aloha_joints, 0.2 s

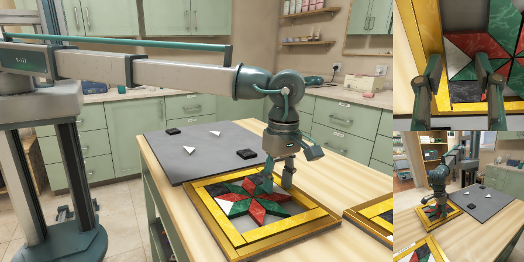R joints -45 85 240 242 0 -85 46, 715 665 38, 0 0 -100, -1 -100 0, 42. Torso joints 671. Base. Camera 1094 316 346, -88 34 -33, 37 93 -3
[-0.786, 1.491, 0.240, 0.242, -0.002, -1.486, 0.797, 0.43, 0.671, 0.000, 0.000, 0.000]

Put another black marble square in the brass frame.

[-0.786, 1.491, 0.240, 0.242, -0.002, -1.486, 0.797, 0.50, 0.671, 0.000, 0.000, 0.000]
